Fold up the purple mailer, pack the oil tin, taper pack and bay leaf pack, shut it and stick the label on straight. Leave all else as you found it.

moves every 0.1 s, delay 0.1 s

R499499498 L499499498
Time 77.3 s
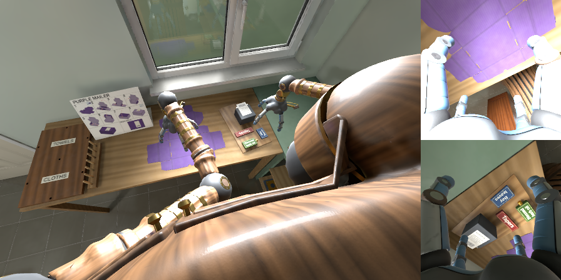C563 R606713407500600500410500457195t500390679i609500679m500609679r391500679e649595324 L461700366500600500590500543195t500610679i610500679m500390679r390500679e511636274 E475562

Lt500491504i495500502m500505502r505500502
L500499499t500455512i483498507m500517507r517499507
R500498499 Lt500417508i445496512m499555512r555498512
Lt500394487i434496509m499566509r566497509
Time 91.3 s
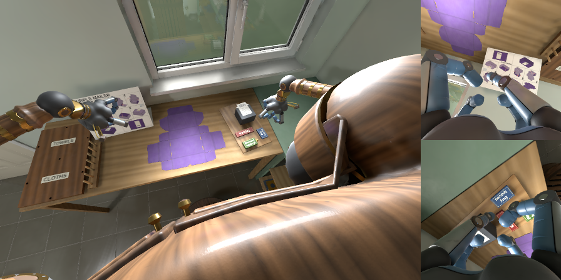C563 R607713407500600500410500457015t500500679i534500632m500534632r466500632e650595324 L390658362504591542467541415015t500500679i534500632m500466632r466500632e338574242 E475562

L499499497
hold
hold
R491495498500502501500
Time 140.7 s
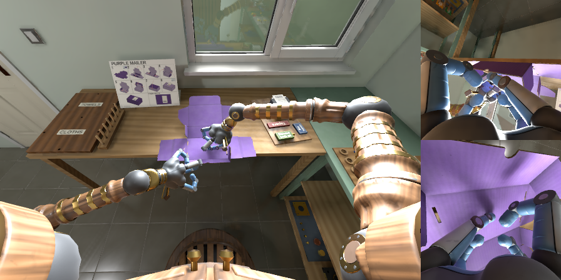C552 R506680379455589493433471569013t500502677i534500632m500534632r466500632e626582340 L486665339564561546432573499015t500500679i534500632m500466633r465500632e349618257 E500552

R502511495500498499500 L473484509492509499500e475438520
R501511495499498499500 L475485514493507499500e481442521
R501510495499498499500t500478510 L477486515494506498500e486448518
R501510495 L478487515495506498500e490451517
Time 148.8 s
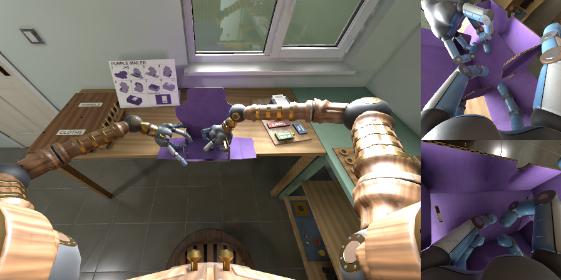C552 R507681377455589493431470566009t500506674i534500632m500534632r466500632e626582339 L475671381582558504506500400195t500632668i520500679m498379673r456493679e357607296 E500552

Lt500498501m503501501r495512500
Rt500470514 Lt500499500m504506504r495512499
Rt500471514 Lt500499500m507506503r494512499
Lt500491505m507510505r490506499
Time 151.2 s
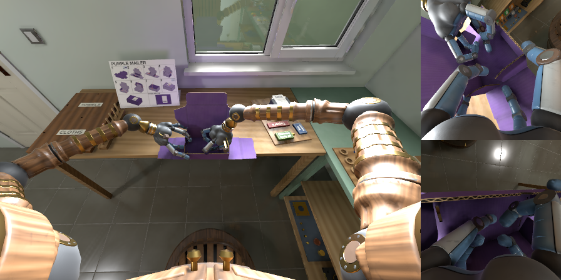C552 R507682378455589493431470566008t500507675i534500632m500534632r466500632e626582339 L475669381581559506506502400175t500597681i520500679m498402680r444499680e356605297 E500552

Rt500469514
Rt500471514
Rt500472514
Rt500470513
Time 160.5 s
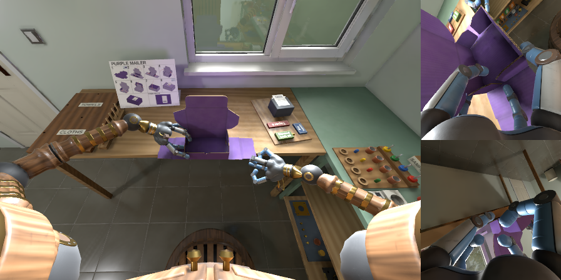C552 R563688359434554552439421504016t500499679i534500632m500534632r466500632e668614244 L475669382581559507506504400163t500595681i520500679m498412682r443503680e356606297 E500552

R498495520502510502500
R500488514499507500500e485524490
R501475509495504499500e498503503
R500464506492502498500e506490514
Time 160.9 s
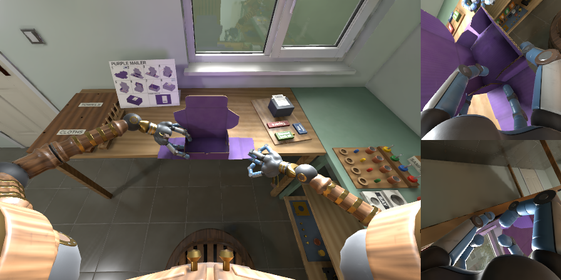C552 R563682366439554558441420512016t500499679i534500632m500534632r466500632e663624240 L475669382581559507506504400163t500595681i520500679m498412682r443503680e356606297 E500552

R497459505491500498500t500501500e511482523
R492459505491497499500e513477532
R484461505492494501500
R477464504494491503500t500503498
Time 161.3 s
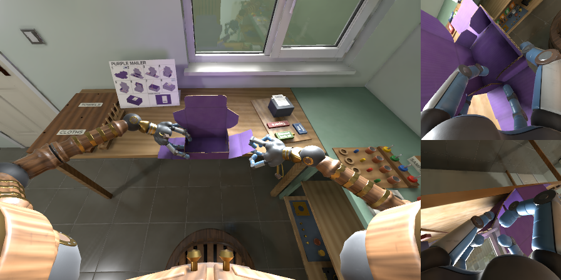C552 R559665368438562548439423521017t500498680i534500632m500534632r466500632e668614253 L475669382581559507506504400163t500595681i520500679m498412682r443503680e356606296 E500552

R471469504496488505500t500503498
R467474504496486506500t500503498
R464481504496485506500
R461487503496485505500t500502499
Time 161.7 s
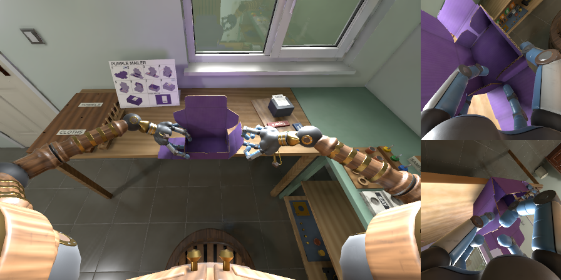C552 R545654369426560530442420515014t500501678i534500632m500534632r466500632e668607272 L475669382581559507506503400163t500595681i520500679m498412682r443503680e356606296 E500552

R458493502496487499500
R457500501496489492500
R459511499496491484500e473488565
R462520499496493477500t500499501e462497567 Lr486493500
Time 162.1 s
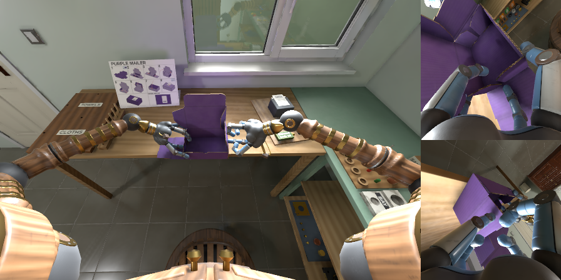C552 R528654369430570512431429509013t500502677i534500632m500534632r466500632e659603296 L474669382580559507506504400166t500595681i520500679m498410682r442501680e356605296 E500552

R472526500496496472500e458486569 Lr485490500
R485527501497497470500t500498502e457478565 Lr484488500
R494522500498498475500t500497502e461488548 Lm500509501r482488500
R499516500498499481500t500498501e469494533 Lm501510501r482488500
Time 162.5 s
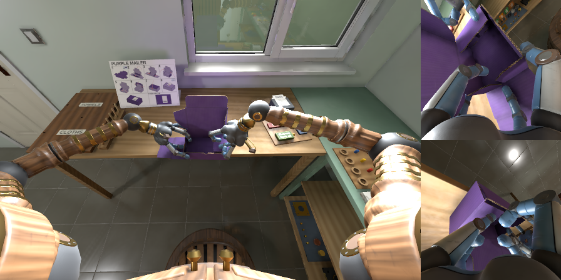C552 R521665369462592504408461507012t500503678i534500632m500534632r466500632e643597322 L475669382580560506506503400164t500594681i520500679m499410682r442498680e356605296 E500552

R501510500499499489500t500494503 Lm501511501r482488500
Rt500493503
Rt500492504
Rt500496502
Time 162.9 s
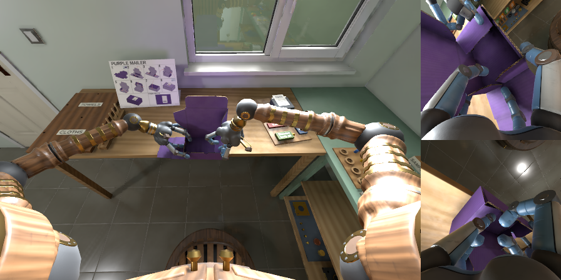C552 R521667369470595503405470506013t500502677i534500632m500534632r466500632e638596327 L475669382580559507506503400163t500594681i520500679m499412682r442494680e356605296 E500552

R502502500500500499500t500494503
hold
R502497500500500501500t500494503
R502488500500500504500
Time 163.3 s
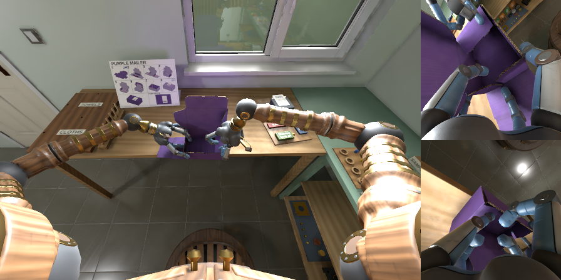C552 R521666369470595503405470506015t500500679i534500632m500534632r466500632e638595326 L475669382580559507506503400162t500594681i520500679m499412682r442494680e356605296 E500552

R504479499500501507500
R508472499499502510500
R516469499496506511500
R528471500492511512500t500501499e528504467
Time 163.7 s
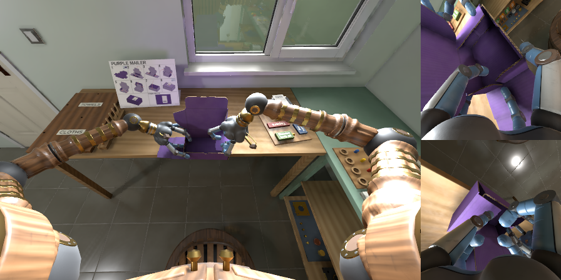C552 R524654368458591502410458512019t500496681i534500632m500535632r466500632e646597318 L475669382580559507506503400161t500594681i520500679m499413682r442493680e356605296 E500552

R538474501489515512500t500503498
R545478503486519511500t500503498
R546485506484522510500t500502499
R545493510483524508500e517507468
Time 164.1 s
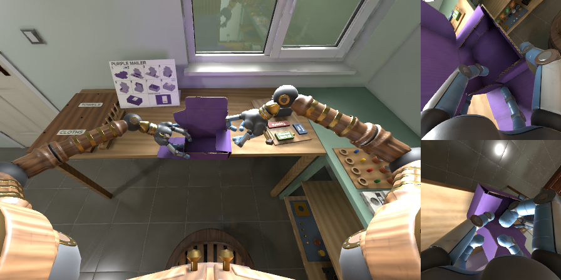C552 R542645370443582500426449545016t500499679i534500632m500534632r466500632e658601300 L475669382580559507506503400161t500594681i520500679m499413682r442493680e356605296 E500552

R538499510485521505500e513502477
R528501507488516503500
R517500504492510502500
R507500502
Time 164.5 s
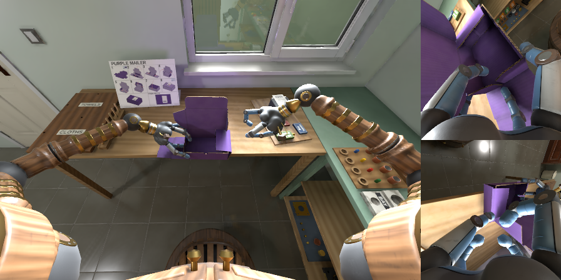C552 R555644373438578500444456570015t500500679i534500632m500534632r466500632e662601292 L475669382580559507506503400161t500594681i520500679m499413682r442493680e356605296 E500552

hold
hold
hold
Rt500495503i501500505m500501505r499500505
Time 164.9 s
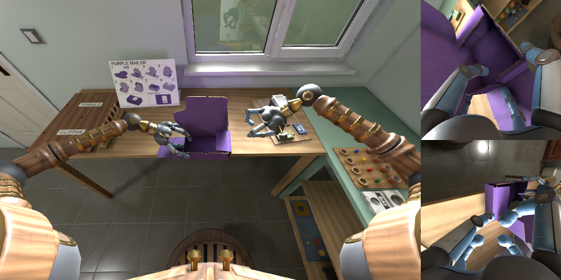C552 R555644373438579500445456571015t500500679i534500632m500535632r466500632e662601292 L475669382580559507506503400161t500594681i520500679m499413682r442493680e356605296 E500552

Rt500468511i512500525m500511526r489500526
Rt500429511i540500544m500540544r460500544
Rt500416501i559500539m500559539r441500539
Rt500426489i556499519m500556519r444500519
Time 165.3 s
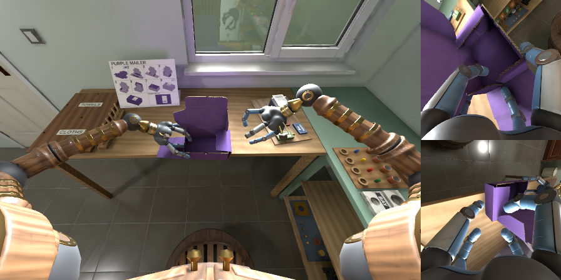C552 R555644373438579500444456571120t500432691i571501677m500572676r429500676e662601292 L475669382580559507506503400161t500594681i520500679m499413682r442493680e356605296 E500552

hold
Ri519500498m500518498r482500498
hold
Rt500499499i505500499
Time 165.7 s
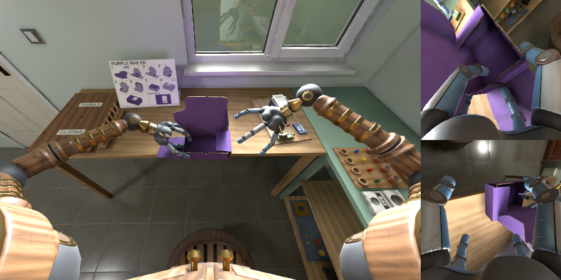C552 R555644373438579500444456571195t500390679i609500679m500608679r392500679e662601292 L475669382580559507506503400161t500594681i520500679m499413682r442493680e356605296 E500552

Rm500502500r498500500
Rt500505500i498500500m500497500r503500500
Rt500518505i482500505m500482505r518500505
Rt500528507i482500505m500482505r518500505
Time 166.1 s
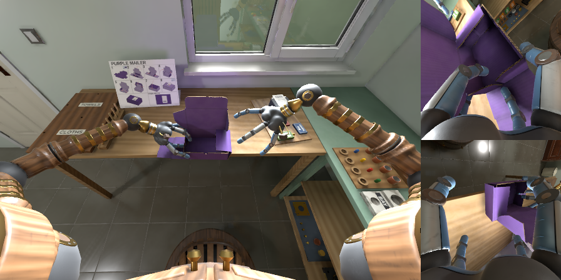C552 R555644373438579500444456571187t500398680i605500680m500604680r397500680e662601292 L475669382580559507506503400161t500594681i520500679m499413682r442493680e356605296 E500552

Rt500528506i482500504m500482504r518500504
Rt500523503i482500503m500482503r518500503
Rt500516501i482500502m500482502r518500502
Rt500511499i482500501m500482501r518500501
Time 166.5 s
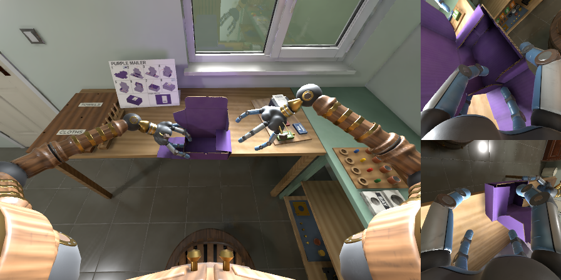C552 R555644373438579500444456571130t500430687i580500685m500580685r420500685e662601292 L475669382580559507506503400161t500594681i520500679m499413682r442493680e356605296 E500552

Rt500509498i482500500m500482500r518500500
Rt500509497i484500499m500484499r515500499
Rt500510496i487500498m500488498r512500498
Rt500511495i491500498m500491498r509500498
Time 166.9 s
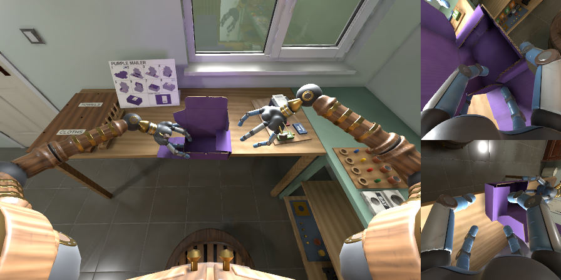C552 R555644373438579500444456571097t500443683i560500684m500560684r440500684e662601292 L475669382580559507506503400161t500594681i520500679m499413682r442493680e356605296 E500552

Rt500510496i493500498m500493498r507500498
Ri494500497m500494497r506500497
R499501500t500506499i488500496m500488496r512500496
R497509503500500501500t500504498i486500495m500486495r514500495
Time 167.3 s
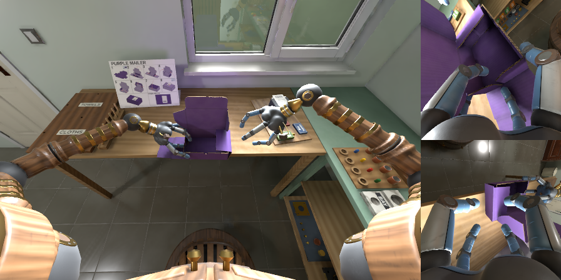C552 R555644374438579500444456571077t500453679i550500681m500550681r450500681e662602292 L475669382580559507506503400161t500594681i520500679m499413682r442493680e356605296 E500552

R494519507500501503500t500503499i494500498m500494498r507500498
R491527509500501504500t500505499i493500498m500493498r507500498e490521501
R488530509500501504500t500500501i501500501m500501501r499500501e489521502
R484528506500501503500m500502501e488519504
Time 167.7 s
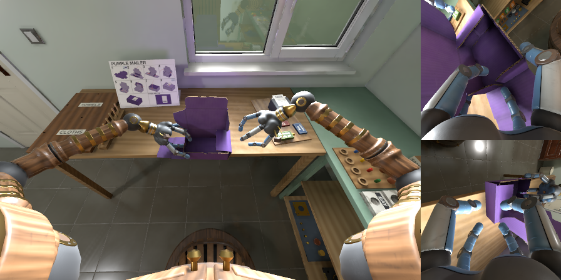C552 R551655377434575500448454571063t500458678i541500678m500541678r459500678e658610293 L475669382580559507506503400161t500594681i520500679m499413682r442493680e356605296 E500552

R481523502r497500501
R480519500501501498500
R479514500501501495500i501500500
R477505500500500489500
